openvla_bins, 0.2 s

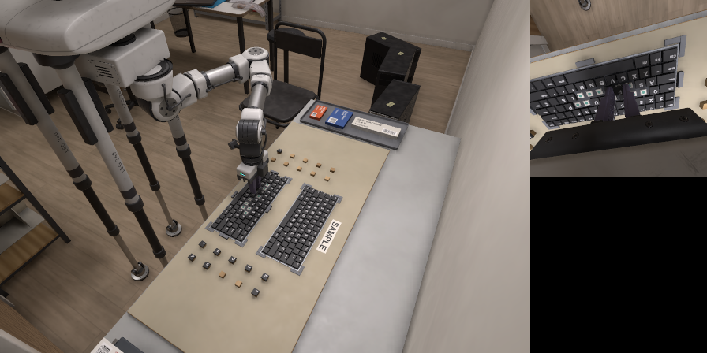R -32 34 1054, 5 71 70, 51 -63 59, 16. Base. Camera 807, -5 -70 -71

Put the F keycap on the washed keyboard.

129 130 130 128 129 129 32 128 128 128
